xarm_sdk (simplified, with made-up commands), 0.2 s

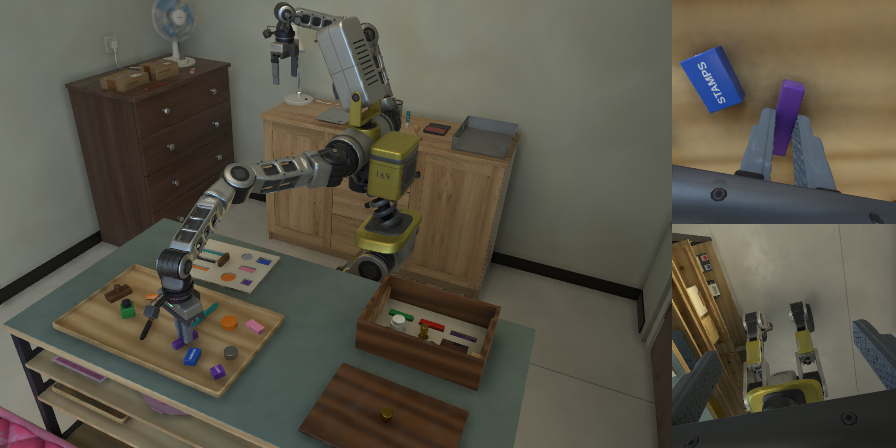R 390 -103 1246, 0 0 -100, 0 -100 0, 110. L 158 764 860, 0 0 -100, 96 -27 0, 16. Base. Camera -554 1466 1747, 36 -78 -51, -90 -44 4
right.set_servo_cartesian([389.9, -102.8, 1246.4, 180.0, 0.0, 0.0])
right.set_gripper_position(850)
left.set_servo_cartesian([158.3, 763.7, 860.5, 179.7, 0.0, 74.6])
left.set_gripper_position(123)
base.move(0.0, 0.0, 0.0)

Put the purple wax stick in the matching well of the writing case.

right.set_servo_cartesian([389.9, -102.9, 1246.4, 180.0, 0.0, 0.0])
left.set_servo_cartesian([157.0, 762.8, 880.1, 179.7, 0.0, 74.5])
left.set_gripper_position(0)
